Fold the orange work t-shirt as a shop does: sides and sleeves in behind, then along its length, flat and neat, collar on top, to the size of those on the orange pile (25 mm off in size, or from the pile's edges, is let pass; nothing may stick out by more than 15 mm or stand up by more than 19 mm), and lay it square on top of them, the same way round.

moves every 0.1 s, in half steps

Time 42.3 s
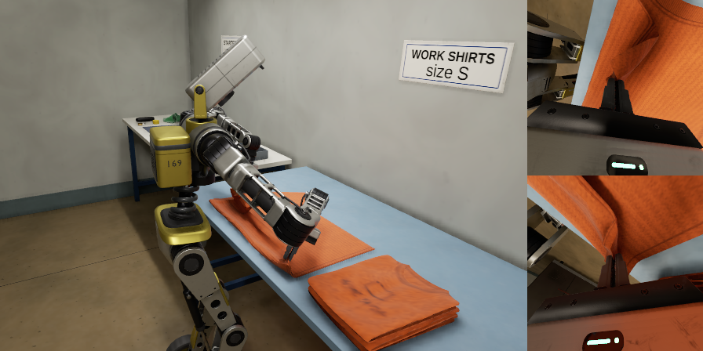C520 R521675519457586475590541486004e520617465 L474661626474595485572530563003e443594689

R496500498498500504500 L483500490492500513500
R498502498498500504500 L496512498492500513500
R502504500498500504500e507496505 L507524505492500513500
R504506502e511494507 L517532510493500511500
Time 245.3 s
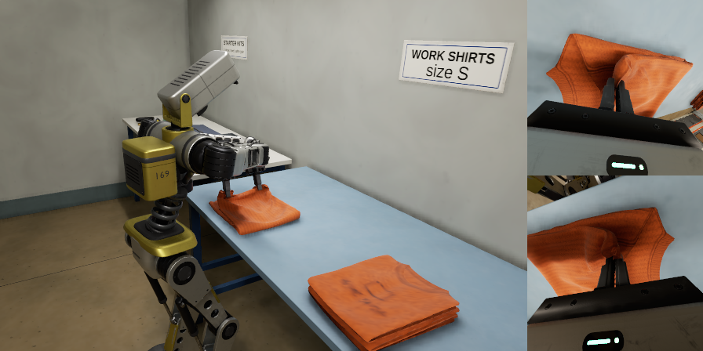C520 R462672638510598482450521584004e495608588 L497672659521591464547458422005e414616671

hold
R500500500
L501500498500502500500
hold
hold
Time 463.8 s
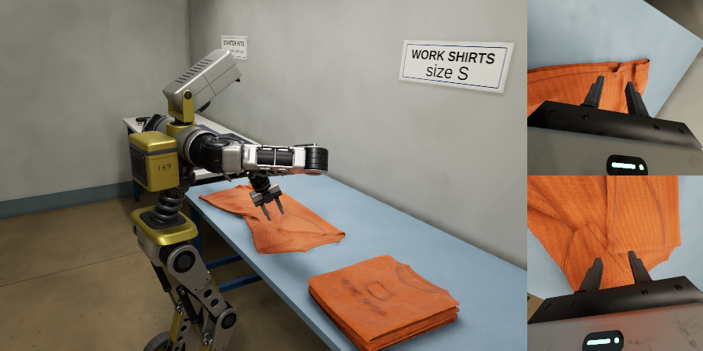C520 R515668583539592508589460520045e539594529 L465670691545585527574447542038e371609689

R518490478498492511500 L474490470490500515500e502484504
R516494479497492512500 L471494470490500515500
R516498479497492512500 L473496471492500514500
R518500478496492510500 L472500469492500514500
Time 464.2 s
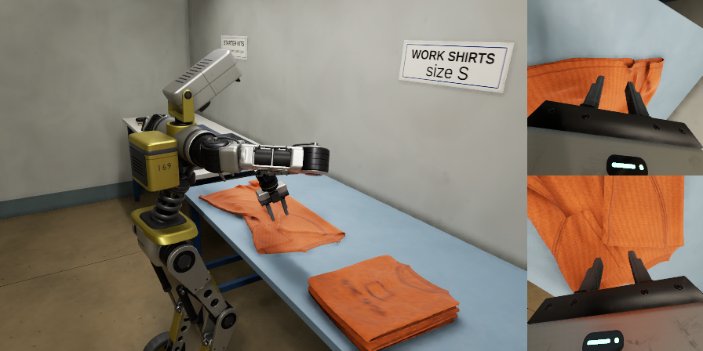C520 R518667579530595508591469527045e537590517 L459668685536591521579459546038e370607690

R525500475496492510500 L471500468490500515500
R529502473495492511500 L469500466490500515500
R532504471495492511500 L467502465493500515500
R534506472496492510500 L466504464493500515500
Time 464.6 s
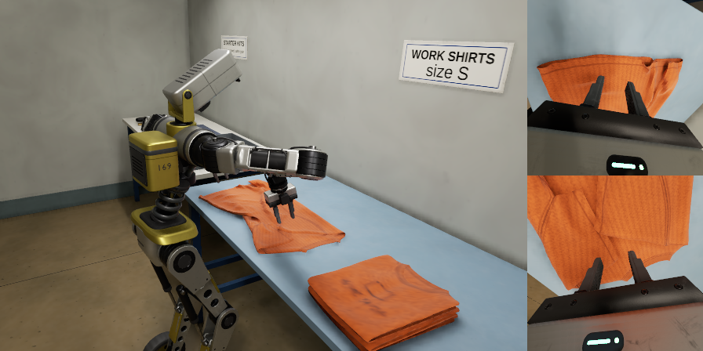C520 R524667573522597507591477533045e534589505 L452668677525596515583470548038e370606690

R535508470496492510500 L466504464490498515500
R538508470496492510500 L467504463490498515500
R537510471496492510500 L468504464490500515500
R535510475494492510500 L469504466492500514500
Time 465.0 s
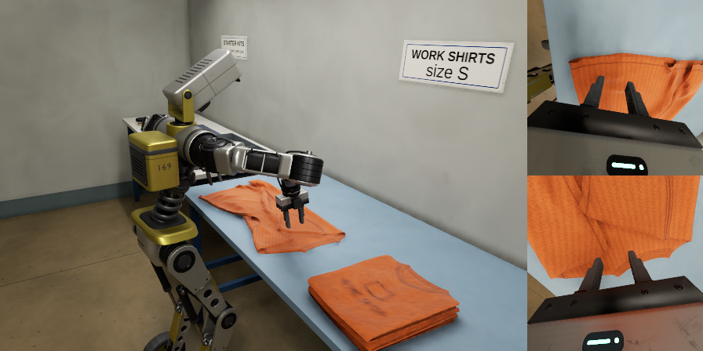C520 R532669567514599506591485540045e529590496 L445669670514599509585483550038e370606690

R531510477494492510500 L470506469492500514500
R526512481496492510500 L473506471490500515500
R520514484496492510500 L478506475490500515500
R514514490496492510500 L481506478492500514500
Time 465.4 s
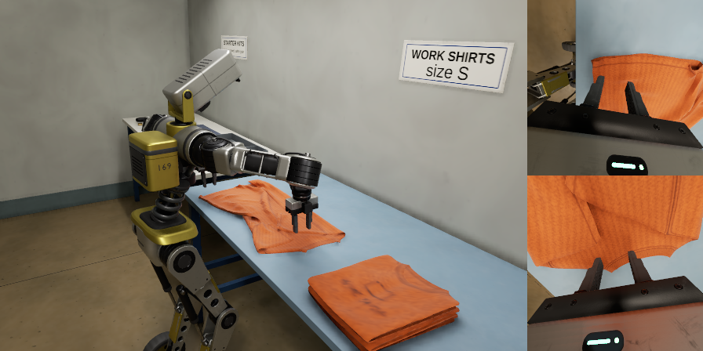C520 R538672562506600503589493546045e528591494 L439670663504600502586496551038e371607690

R506516494496494507500 L482510484494500510500
R503520495498496503500 L484512488496500507500
R502526497498496503500 L487516487497500505500
R501530498 L489522488497500505500
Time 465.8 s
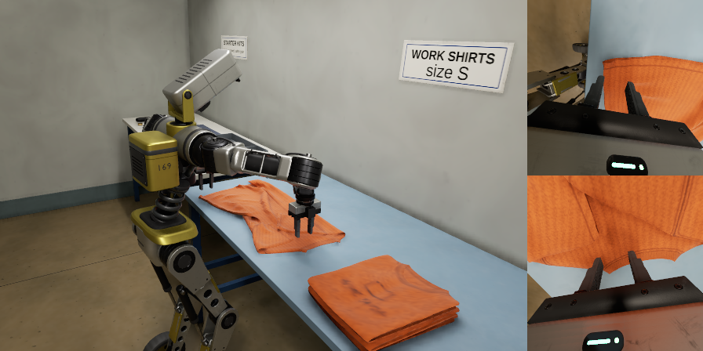C520 R539676561502600501587498549045e529592496 L435673660498600499586503551038e371609690

R500532500499498502500 L491524492497500505500
R501530498499498502500 L493524496497500505500
R501520498499498502500 L496516495
hold
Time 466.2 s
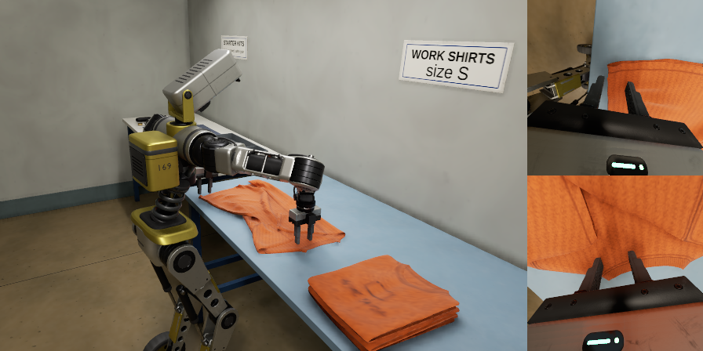C520 R539683561500600500586500551045e530593498 L434677658494600496586507551038e372611690

hold
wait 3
L502498501
hold
hold
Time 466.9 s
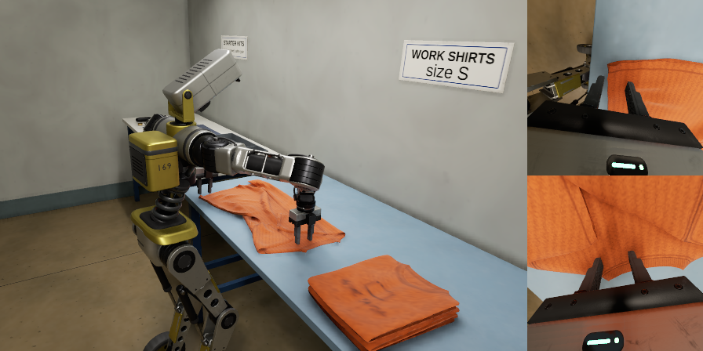C520 R539683561500600500586500551045e530593498 L434677659494600497586507551038e372611690

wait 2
R500504500
R500506500
R500506500
R500506500
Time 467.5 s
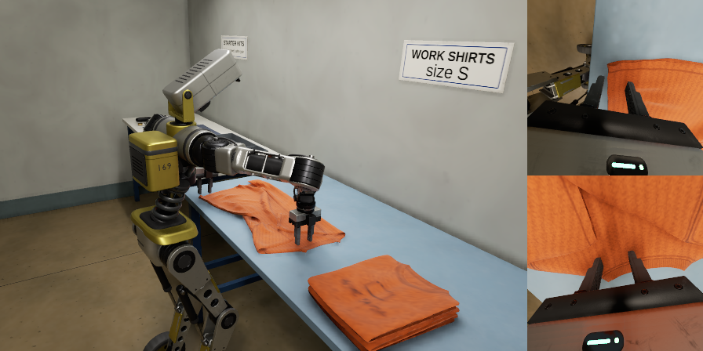C520 R539683561500600500586500551045e530594498 L434677659494600497586507551038e372611690

R500506500
R500506500
R500506500
R500506500
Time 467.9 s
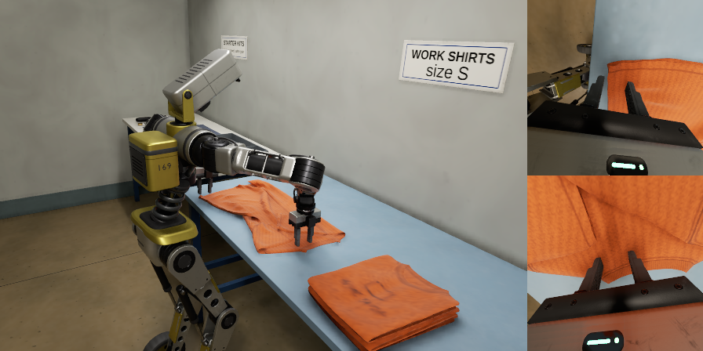C520 R539685561500600500586500551045e531594499 L434677658494600497586507551038e372611690

R500506500
R500506500
hold
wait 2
L500504500
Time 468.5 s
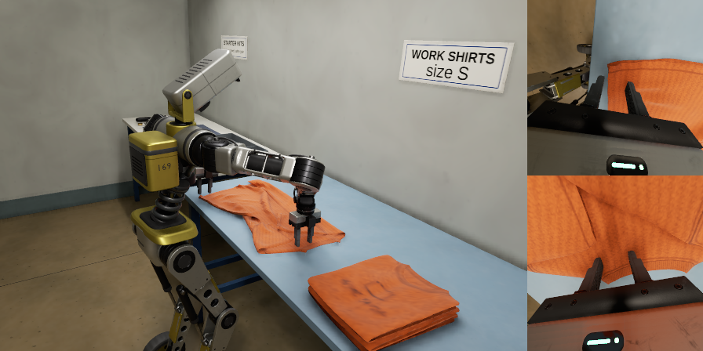C520 R539685561500600500586500551045e531594499 L434677658494600497586507551038e372611690

L499510502502502497500
L499516502503502495500
L498516499503500495500
L498518499504500493500
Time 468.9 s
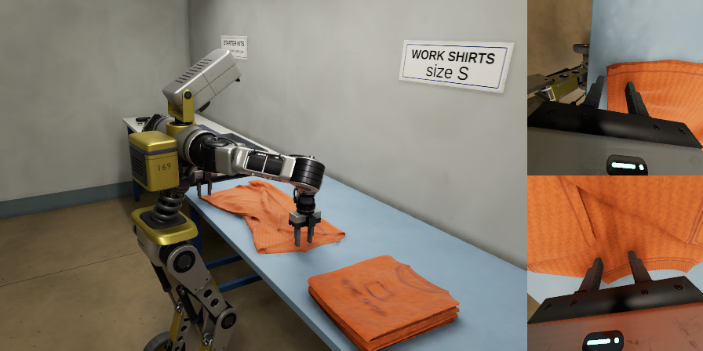C520 R539685561500600500586500551045e531594499 L434681659498600499586502550038e371611689

L497518501504500493500
L498514499503500495500
L500512500502500497500
hold
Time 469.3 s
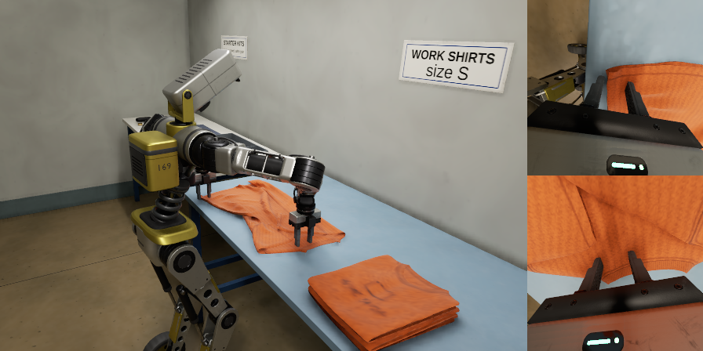C520 R539685561500600500586500551045e531594499 L433684659501600501586498550038e370611688

hold
L500500500
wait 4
L500502500
hold
L500502500
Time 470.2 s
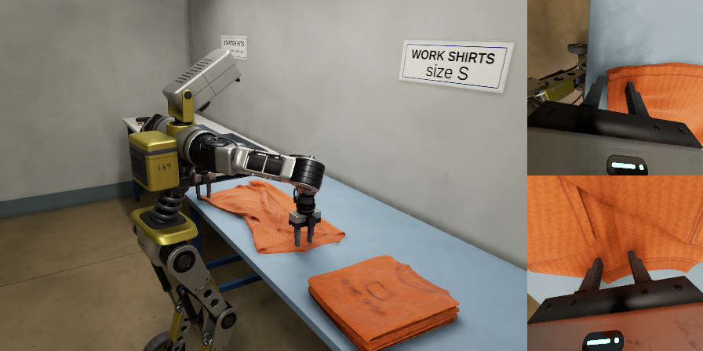C520 R539685561500600500586500551045e531594499 L433684659501600501586498550038e369611688

L502502501
hold
L500502500
L500502500
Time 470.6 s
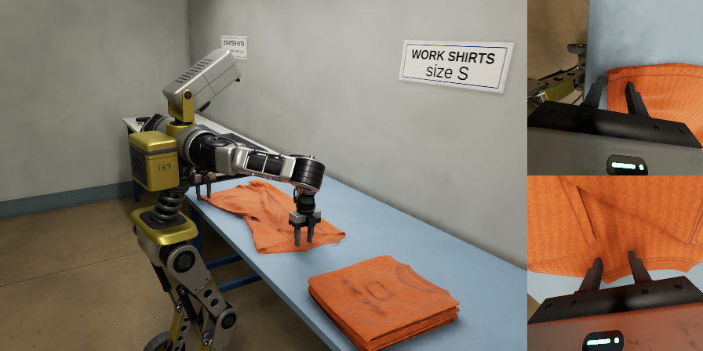C520 R539685561500600500586500551045e531594499 L433684659502600501586498550038e369612688

hold
L502502501
hold
hold
hold
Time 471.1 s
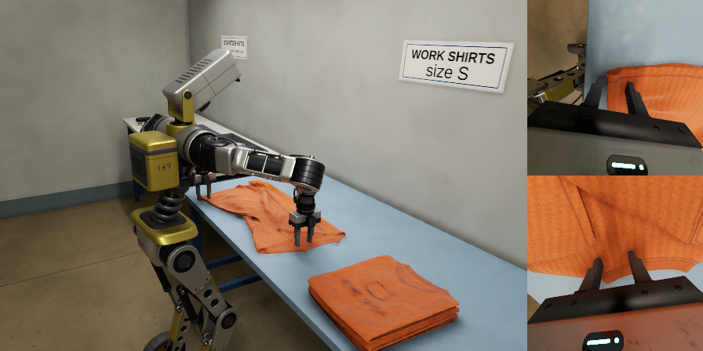C520 R539685561500600500586500551045e531594499 L433685659501600501586498550038e369612688

L502500501501500498497
hold
L504500500500500500497
L506500501
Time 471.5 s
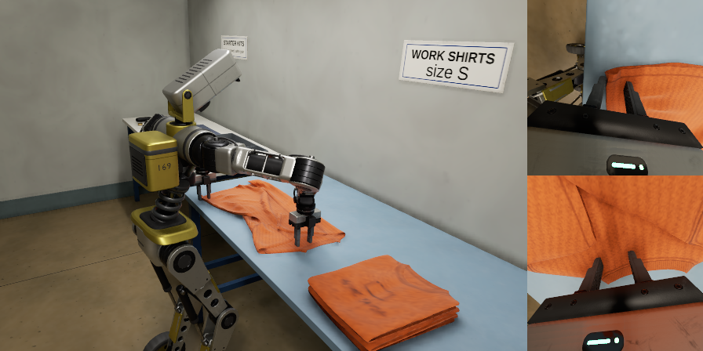C520 R539685561500600500586500551045e531594499 L434685659502600501586497550033e370612688

L507502504500500500497
L505502503
L505502503500500500497
L505502503
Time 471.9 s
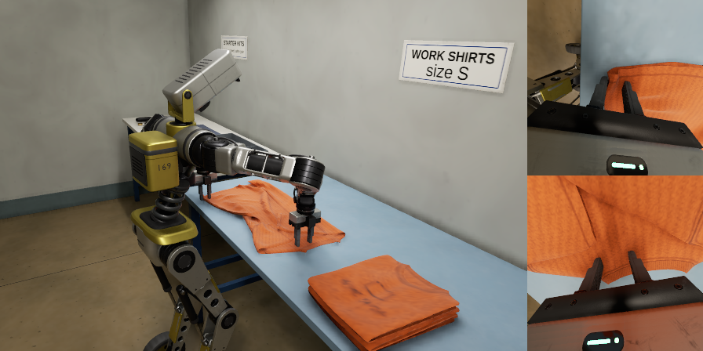C520 R539685561500600500586500551045e531594499 L435685660502600501586497550027e370612689

L505502503500500500497
L505504503
L505504503500500500497
L505504503
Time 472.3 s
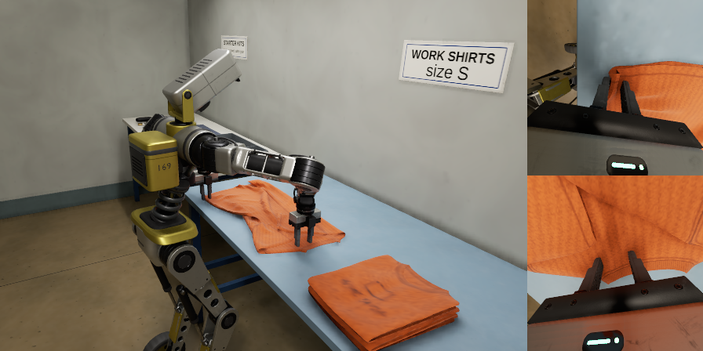C520 R539685561500600500586500551045e531594499 L436685660503600501586497550021e371613689

L505504503499500502497
L505504503
L503504502500500500497
hold
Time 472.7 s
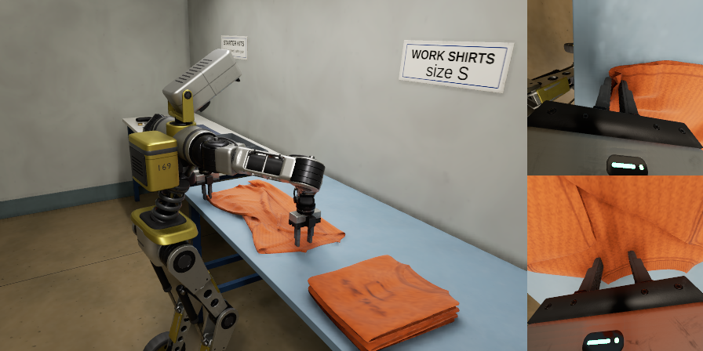C520 R539685561500600500586500551045e531594499 L437685661503600501586497550014e372613689

L500504500499500502497
hold
L500506500502500501497
hold
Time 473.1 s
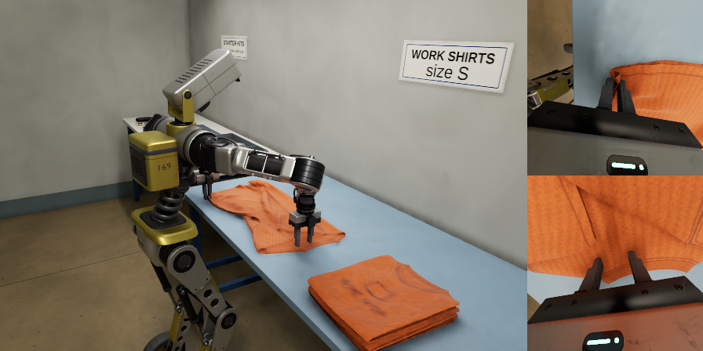C520 R539685561500600500586500551045e531594499 L437685661502600502586497550009e372613689

L498506499499500502497
hold
hold
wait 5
L496498502499500502500
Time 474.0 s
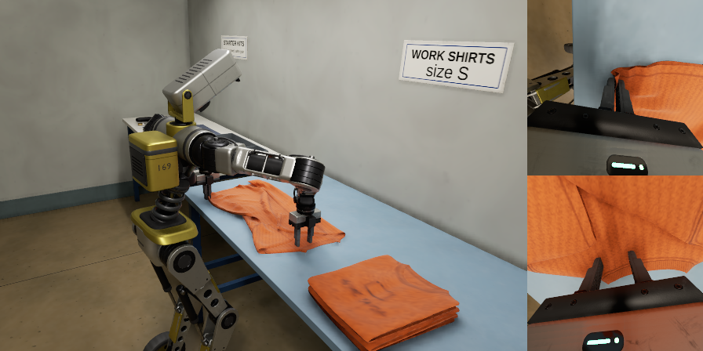C520 R539685561500600500586500551045e531594499 L437685661502600502586498550004e372613689

L492496505498500503500
L491492506497500505495
L489488507497500505500
L487484509497500505500
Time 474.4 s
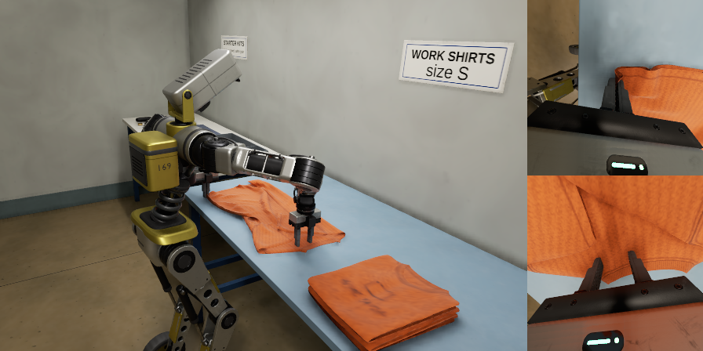C520 R539685561500600500586500551045e531594499 L435683662498600499586502550002e371612689

L488484511496500507500
L488486511496498507500
L485486512496498507500
L484488514496500507500
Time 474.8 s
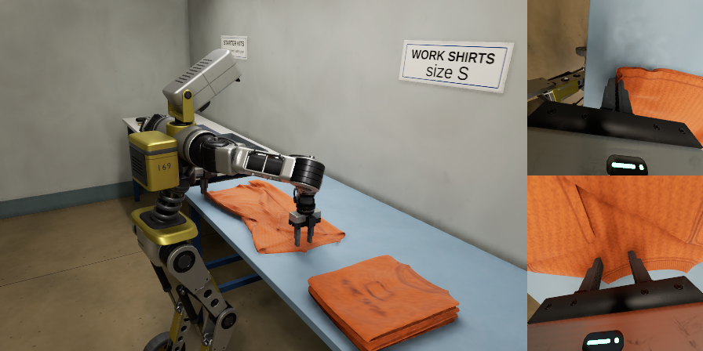C520 R539685561500600500586500551045e531594499 L432679665494600496586507551002e369609689

L484490514495500508500
L483494515495500508500
L483496515495500508500
L483498515496500507500
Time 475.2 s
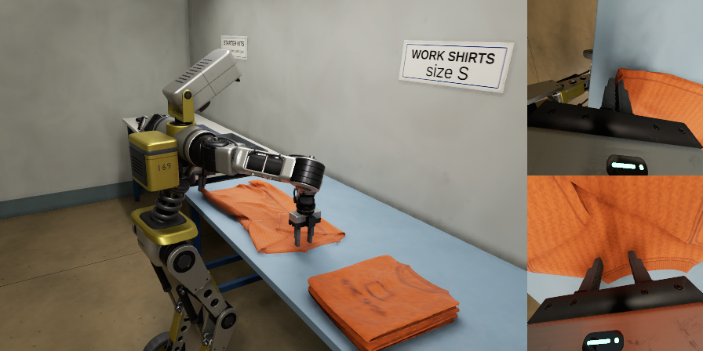C520 R539685561500600500586500551045e531594499 L428678668488599492585514550002e367606689

L484502518496500507500
L484504518496500507500
L485504517497500508500
L484504514497500508500
